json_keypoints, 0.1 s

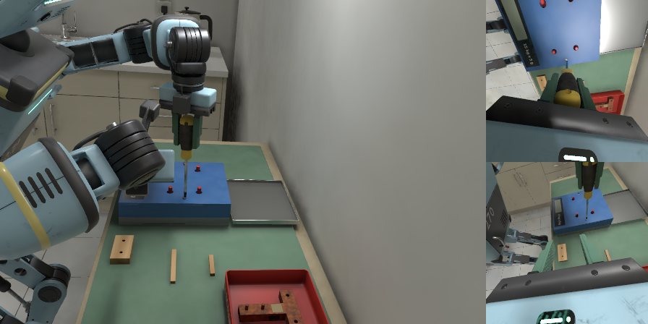R 414 -264 1040, 1 82 -57, 100 0 2, 48. L 495 -89 1030, 1 0 -100, 92 -39 1, 33. Base. Camera 468 -926 1393, 17 88 -43, 99 -14 9
{"right": {"points": [412.9, -362.6, 1107.8, 379.8, -263.9, 1039.0, 448.2, -263.9, 1040.1]}, "left": {"points": [494.5, -88.6, 1150.3, 519.8, -99.0, 1030.5, 471.2, -78.2, 1030.1]}, "base": [0.0, 0.0, 0.000]}

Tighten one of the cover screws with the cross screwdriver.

{"right": {"points": [412.8, -362.4, 1107.9, 379.7, -263.7, 1039.0, 448.1, -263.7, 1040.2]}, "left": {"points": [495.3, -88.9, 1150.8, 506.4, -87.7, 1030.9, 486.2, -89.8, 1030.7]}, "base": [0.0, -0.1, 0.000]}
